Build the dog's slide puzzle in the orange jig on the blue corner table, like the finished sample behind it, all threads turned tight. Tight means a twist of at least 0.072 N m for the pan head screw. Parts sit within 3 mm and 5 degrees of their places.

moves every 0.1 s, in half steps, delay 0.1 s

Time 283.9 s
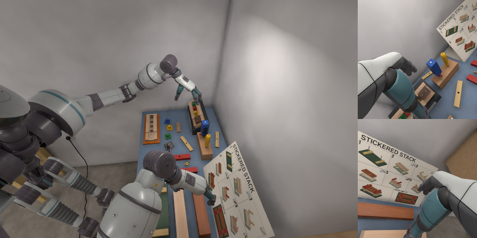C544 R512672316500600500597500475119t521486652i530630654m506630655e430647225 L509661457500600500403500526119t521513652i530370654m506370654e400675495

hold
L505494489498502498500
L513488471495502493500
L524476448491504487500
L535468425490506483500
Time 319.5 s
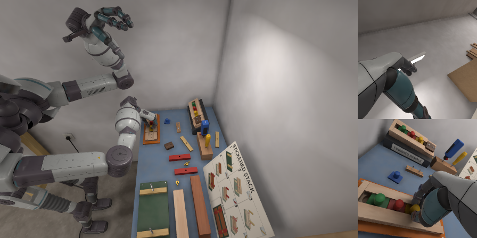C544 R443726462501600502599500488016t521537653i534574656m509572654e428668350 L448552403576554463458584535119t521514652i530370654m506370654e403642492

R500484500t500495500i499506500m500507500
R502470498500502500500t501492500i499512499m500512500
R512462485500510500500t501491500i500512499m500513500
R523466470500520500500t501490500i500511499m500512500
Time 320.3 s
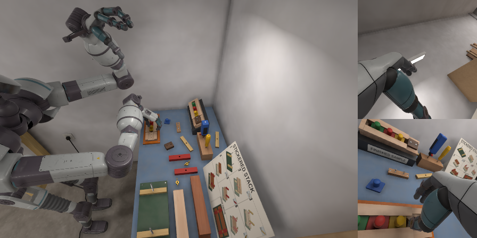C544 R452719451500600502593500462058t521518654i534596655m509596654e431662346 L448552403576554463458584535119t521514652i530370654m506370654e403642492

R547508443498540502500t500499500e512476483
R549506441498540500500t500501500e510482483
R549500443498540500500e510476483
R547504443498538500500e510480483
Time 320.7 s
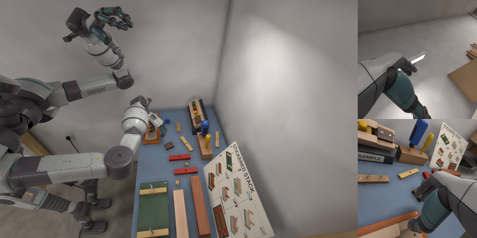C544 R462720439500600501578501438061t521517654i534599655m509599654e433658342 L447552403576554463458584535119t521514652i530370654m506370654e403642492

R549502443498538500500e510480483
R549506443498538502500e510472485
R544508449500536502500e511458489
R539514454500532500500e511454495
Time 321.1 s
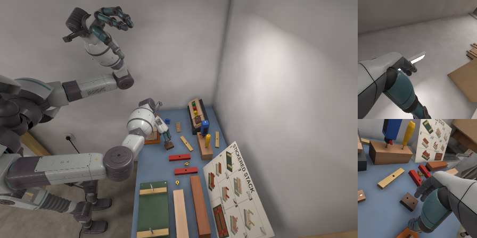C544 R471721428499600501559501419061t521517654i534599655m509599654e435652339 L448552403576554463458584535119t521514652i530370654m506370654e403642492

R528526465498524500500e506468501
R519532476498516500500e502492504
R509526491e498506502
R504510496500502500500
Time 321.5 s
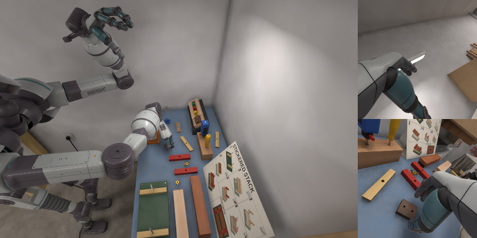C544 R476727422500600500548501412061t521517654i534599655m509599654e436649339 L448552403576554463458584535119t521514652i530370654m506370654e403642492

hold
hold
hold
hold
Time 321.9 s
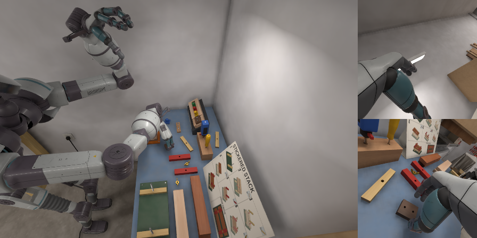C544 R476727422500600500548501412061t521517654i534599655m509599654e436649339 L447552403576554463458584535119t521514652i530370654m506370654e403642492

R508514505t500504500i500497500m500497500
R515526510t500505500i500495500m500495500
R513534510t500505500i500495500
R509530507t500504500i500495500m500495500
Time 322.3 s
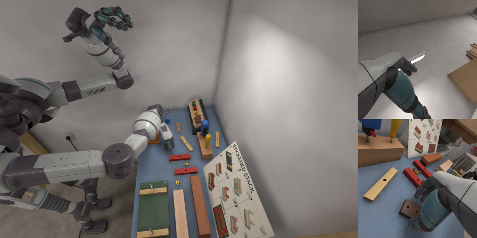C544 R478730423499600500548501412054t521521654i534595655m509595654e435651340 L447552403576554463458584535119t521514652i530370654m506370654e403642492

R504520500t500504500i500495500m500495500e494522497
Rt500504500i500495500m500495500
Rt500504500i500495500m500495500
Rt500505500i500495500m500495500
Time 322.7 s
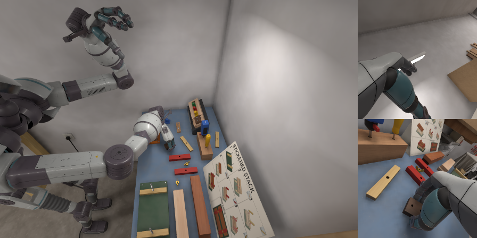C544 R478734424499600501548501412043t522525654i534589655m509589655e434654341 L448552403576554463458584535119t521514652i530370654m506370654e403642492

Rt500501500i500499500m501500500
Rt500507498i500498499m500498499
R500496500t501513497i499495499m500495498
R498476502500496500500t501518496i499492498m499492497
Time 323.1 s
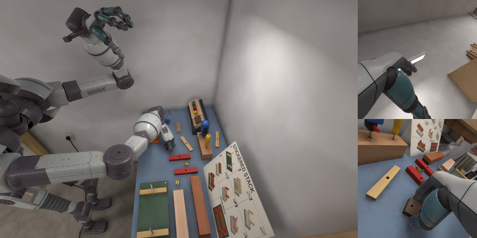C544 R478734424500600500548501412041t522527653i534588654m509588654e434654341 L448552403576554463458584535119t521514652i530370654m506370654e403642492

R491454505500492500500t501516497
R481440512502480502500t501516497i499491498m500492498
R468440518502468504500e512456481
R461452522500462504500e512456485
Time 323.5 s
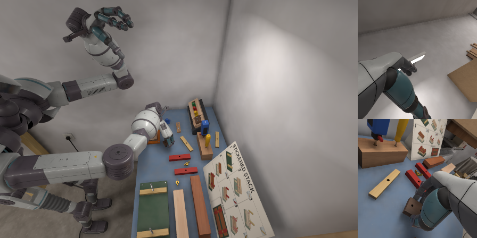C544 R475723426499600501560502420040t521527653i533588654m509588654e436648338 L448552403576554463458584535119t521514652i530370654m506370654e403642492

R461468524500460504500
R461484524500460504500
R463486524502460504500
R461490524502460504500
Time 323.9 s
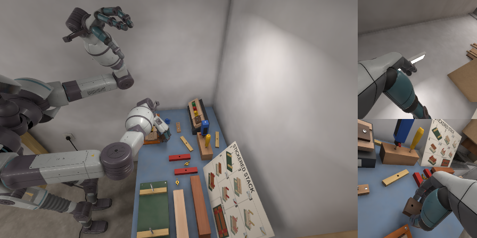C544 R466718431496600500580503440040t521527653i533588654m509588654e438643335 L448552403576554463458584535119t521514652i530370654m506370654e403642492

R459494524504460504500e504484484
R459498524504460504500e504484486
R461500522504460504500
R461502524501460506500
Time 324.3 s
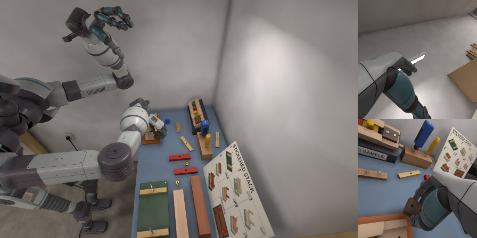C544 R458717436494600500594506465040t521527653i533588654m509588654e438640332 L447552403576554463458584535119t521514652i530370654m506370654e402642492

R461500524504462504500
R461502524504462504500
R461506522504462504500e504494486
R466510518504466504500e503494488
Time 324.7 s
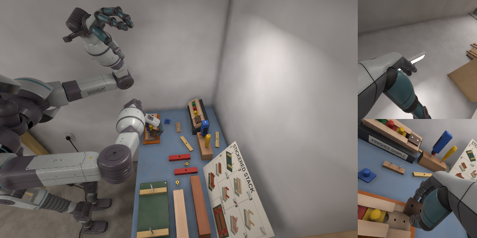C544 R450718441491600499599509493040t521527653i533588654m509588654e439639330 L448552403576554463458584535119t521514652i530370654m506370654e403642492

R472514517504472504500
R478524514504478504500
R485532510504484502500
R492524503
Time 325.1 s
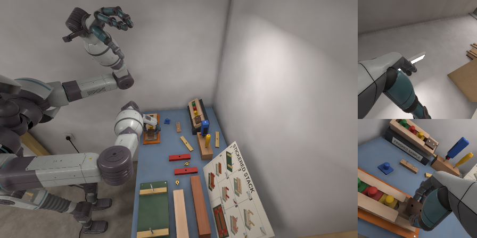C544 R445722444489599499599511510040t521527653i533588654m509588654e439641329 L447552403576554463458584535119t521514652i530370654m506370654e403642492

R498510502500496500500
R500500500
R500500500500500500500
R500500500
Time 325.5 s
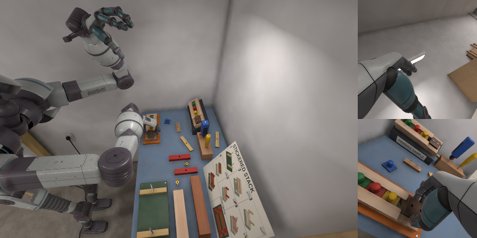C544 R445723444489599499599511511040t521527653i533588654m509588654e439642329 L448552403576554463458584535119t521514652i530370654m506370654e403642492

R500506500500500500500
R500512502498498498500
R500514502
R500510502
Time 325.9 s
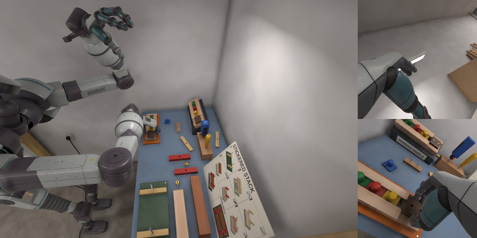C544 R445725444490600499599510512040t521527653i533588654m509588654e439643329 L448552403576554463458584535119t521514652i530370654m506370654e403642492

R502506500500500498500
R504504500500500496500
R500504502501500492500
R496504502501500488500e499494508
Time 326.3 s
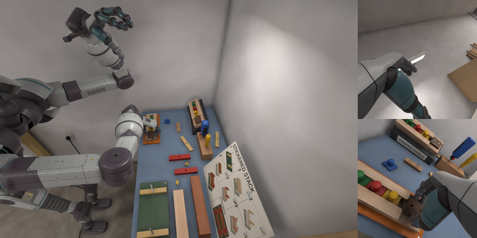C544 R445727444493600499599507512040t522527653i533588654m509588654e439643330 L448552403576554463458584535119t521514652i530370654m506370654e403642492

R494506501502500486500
R494506501501500488500
hold
R498504500500500498500
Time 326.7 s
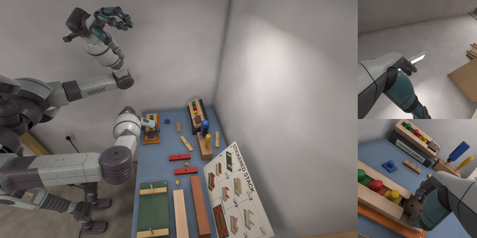C544 R444728444501600500599499512040t522527653i533588654m509588654e438643332 L447552403576554463458584535119t521514652i530370654m506370654e403642492

hold
hold
hold
Rt501508499i500496500m500496499
Rt501500500i500499500m500499500
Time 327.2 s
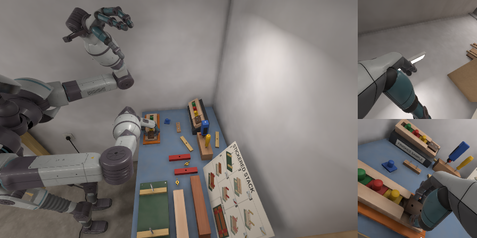C544 R444728444501600500599499512040t522527653i534588654m509588654e438643332 L448552403576554463458584535119t521514652i530370654m506370654e403642492

Rt500499500i500501500m500501500
hold
Rt500499500i500501500m500501500
R500498500i500501500m500501500
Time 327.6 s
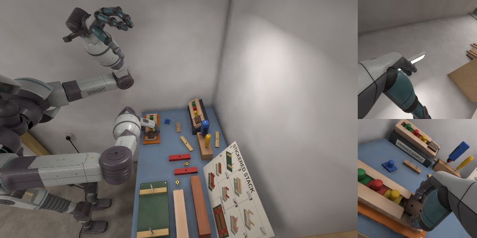C544 R444728444501600500599499512044t522525653i534589655m509589655e438643332 L448552403576554463458584535119t521514652i530370654m506370654e403642492

R500488500t500495500i500505500m500506500
R502474502t500492500i500509500m500509500
R511462505i500507500e502476498
R521458508t500496500i500504500e502472500
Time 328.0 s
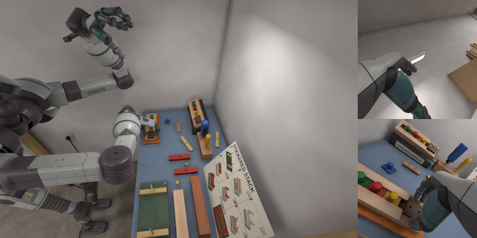C544 R445724445501600500599499512058t522518653i534597655m509597655e439641331 L448552403576554463458584535119t521514652i530370654m506370654e403642492

R527460509e502472502
R523470509
R513484506
R504494502
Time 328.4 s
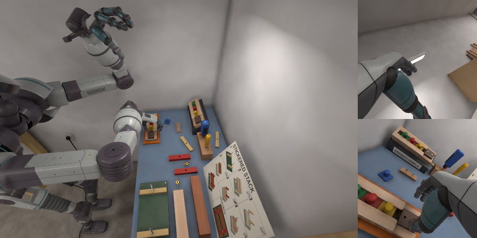C544 R449717446501600500599499512060t522517653i534598655m509599655e439637332 L448552403576554463458584535119t521514652i530370654m506370654e402642492

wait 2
Ri500501500
Rt500497501i499505501m499494498
Rt499487502i495515502m498474485
Rt500482501i494524500m498460462
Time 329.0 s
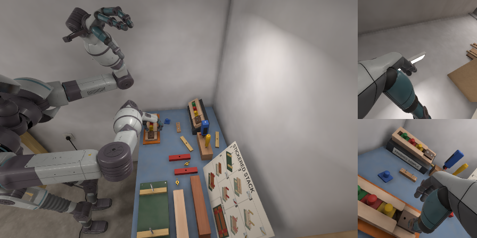C544 R449717446501600500599499512062t522515654i533601655m509595653e439637332 L448552403576554463458584535119t521514652i530370654m506370654e402642492

Rt500475498i492521498m500465452
Rt501480497i493513497m501482460
Ri494508497m501498479
Rt500496499m501499489
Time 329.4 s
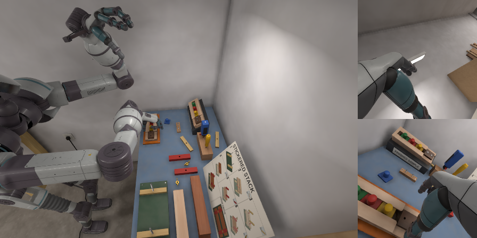C544 R449717446501600500599499512081t522488652i524625654m508555601e439637332 L447552403576554463458584535119t521514652i530370654m506370654e402642492

Rm500499494
hold
hold
Rm500500499
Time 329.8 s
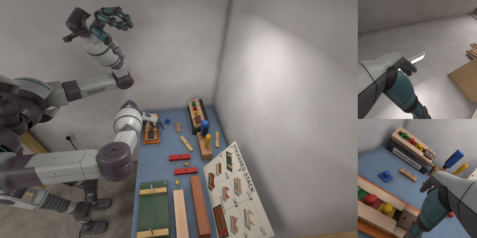C544 R449717446501600500599499512085t522487652i522629652m508554593e439637332 L448552403576554463458584535119t521514652i530370654m506370654e402642492

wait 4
R506490503t500501500i500491502
R509480505t500504501i500487502
R517478510500498502500t500507501i500486502
R521486512t500509501i500488501
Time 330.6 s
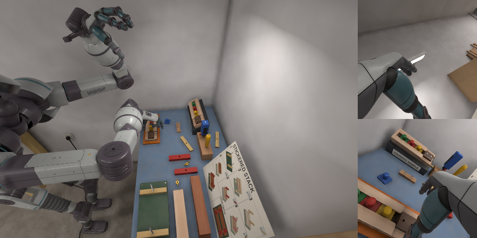C544 R451714447500600500599500512075t522490653i522617654m508554593e439636332 L447552403576554463458584535119t521514652i530370654m506370654e402642492

R526492515500498504500t500511500i500489500
R526498515500496504500t500511500i500489497e499494510
R528500515500496504500t499511500i500490492
R526502515t500511500i502490486
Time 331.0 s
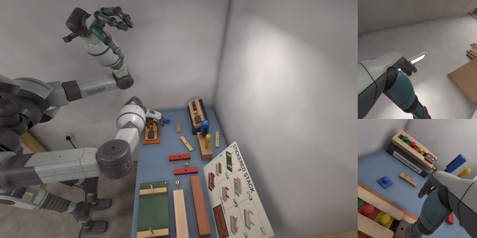C544 R457713451498600499599503515053t522504653i522602651m508554593e439635334 L448552403576554463458584535119t521514652i530370654m506370654e402642492

R526504515500498504500t500510497i503491483
R526506515500498504500t501510491i502491489
R528504515500498504500t502511484i502491495
R526506515500496502500t502510483i501490499
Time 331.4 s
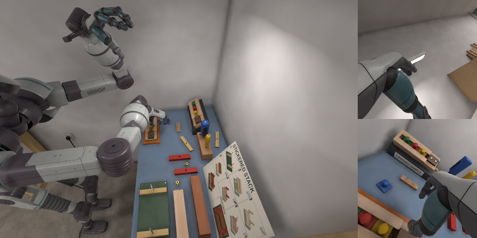C544 R461714453495600498599505516036t522516648i525591636m508554593e438636335 L447552403576554463458584535119t521514652i530370654m506370654e402642492

R526504517500496502500t501509488i501494499
R524506515500498502500t500509495i500495500
R526504515500498502500t500509499i500496500e497518512
R526506515500498504500e495536509
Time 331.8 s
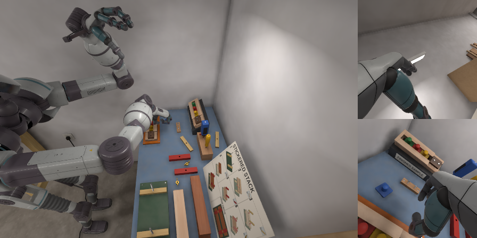C544 R467715457493600497598508518018t524530634i526582635m508554593e437638339 L447552403576554463458584535119t521514652i530370654m506370654e403642492

R526506517502496504500t500503500i500498500e493548509
R526506517t500502500e491548511
R526506515500498502500e492530517
R524508515500498504500t500503500
